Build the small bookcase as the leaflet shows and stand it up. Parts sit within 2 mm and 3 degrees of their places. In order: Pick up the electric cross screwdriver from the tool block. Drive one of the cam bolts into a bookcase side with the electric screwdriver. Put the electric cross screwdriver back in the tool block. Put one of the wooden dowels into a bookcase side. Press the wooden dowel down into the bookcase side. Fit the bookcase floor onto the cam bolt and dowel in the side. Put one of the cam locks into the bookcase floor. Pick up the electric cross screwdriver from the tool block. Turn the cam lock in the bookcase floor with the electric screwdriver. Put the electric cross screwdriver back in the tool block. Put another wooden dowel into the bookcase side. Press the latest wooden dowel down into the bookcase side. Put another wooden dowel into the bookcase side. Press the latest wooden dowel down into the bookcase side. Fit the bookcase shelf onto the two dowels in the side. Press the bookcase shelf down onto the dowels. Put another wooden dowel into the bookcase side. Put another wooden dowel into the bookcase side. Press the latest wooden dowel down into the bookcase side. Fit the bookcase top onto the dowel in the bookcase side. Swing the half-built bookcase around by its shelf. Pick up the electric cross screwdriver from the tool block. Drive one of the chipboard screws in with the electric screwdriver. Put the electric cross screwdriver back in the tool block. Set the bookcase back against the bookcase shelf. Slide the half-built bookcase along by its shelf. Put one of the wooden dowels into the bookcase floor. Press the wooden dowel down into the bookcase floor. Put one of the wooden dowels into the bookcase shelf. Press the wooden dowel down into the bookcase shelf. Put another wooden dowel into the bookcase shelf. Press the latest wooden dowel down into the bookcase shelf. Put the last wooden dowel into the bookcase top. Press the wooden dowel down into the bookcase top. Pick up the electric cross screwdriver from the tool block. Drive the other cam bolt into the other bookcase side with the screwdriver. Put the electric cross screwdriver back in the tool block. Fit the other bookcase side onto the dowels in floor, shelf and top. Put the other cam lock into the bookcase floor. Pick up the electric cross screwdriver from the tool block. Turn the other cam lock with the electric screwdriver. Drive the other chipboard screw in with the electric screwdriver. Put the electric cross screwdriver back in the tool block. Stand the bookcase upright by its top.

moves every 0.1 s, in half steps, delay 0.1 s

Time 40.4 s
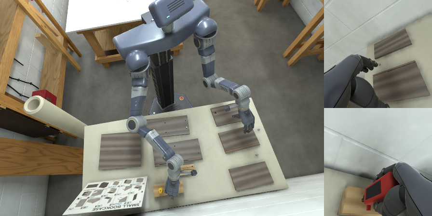C566 R502770239502600495481496402035t504524622i524570625m507576626r487565622l472568609e450722325 L605755330500600500453500588096t515512623i521394624m504394625r487393622l472396602e569752408

Rt500498500i500502500m500502500r500503500l500503500
R501498504t500498500i500503500m500503500r500504500l500504500
Rt500497500i500504500m500504500r500505500l500505500
Rt505486500i499511500m499512499r501515500l500514500
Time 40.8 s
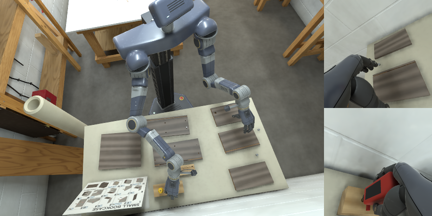C566 R502770239502600495481495402041t504520623i524573626m507580626r487568622l472571609e450722325 L605755330500600500453500588096t515512623i521394624m504394625r487393622l472396602e569752408

Rt510482501i498511500m498516499r501517500l500516500
Rt512484501m497513499
Rt507496501i498503500m498502500
Rt502503501m499494500
